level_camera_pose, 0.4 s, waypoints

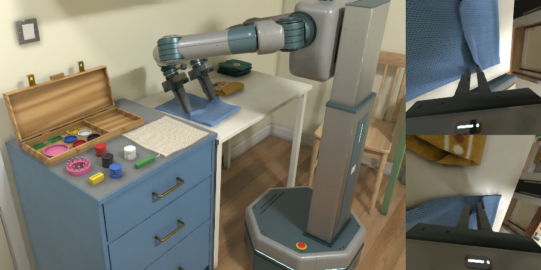R 53 754 1858, 41 85 -33, 68 -53 -51, 18. L -62 754 1694, 41 84 -34, 68 -54 -51, 18. Base. Camera 1548, 0 46 89, 100 -1 0
R513689715541585467568447449018 L484688674541584466568446449018 B500500500

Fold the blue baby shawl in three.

R508687718529593476574462445018 L479688677530592475574461444018
